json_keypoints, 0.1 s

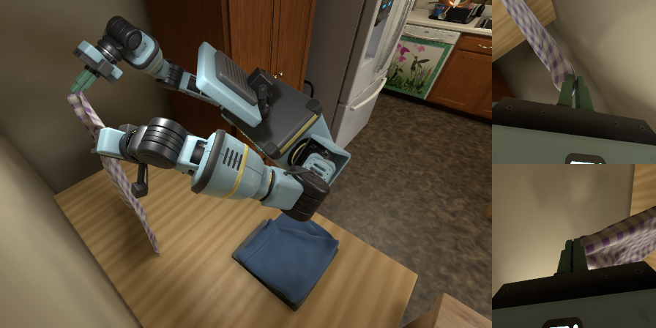R 663 -163 1333, 85 17 -51, -48 -18 -86, 2. L 655 108 1295, 49 -78 -39, 70 8 71, 7. Base. Camera 609 633 1644, -38 -61 -69, -84 55 -2
{"right": {"points": [561.4, -183.6, 1393.7, 668.0, -161.4, 1342.2, 657.6, -165.4, 1323.5]}, "left": {"points": [595.9, 201.7, 1342.5, 664.0, 109.3, 1305.0, 645.2, 107.1, 1286.0]}, "base": [0.0, 0.0, 0.000]}

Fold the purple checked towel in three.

{"right": {"points": [564.4, -184.4, 1394.1, 671.5, -163.6, 1342.7, 660.0, -165.6, 1323.0]}, "left": {"points": [596.6, 200.4, 1362.1, 668.7, 110.8, 1325.8, 653.8, 109.7, 1306.9]}, "base": [-0.2, 0.0, 0.000]}
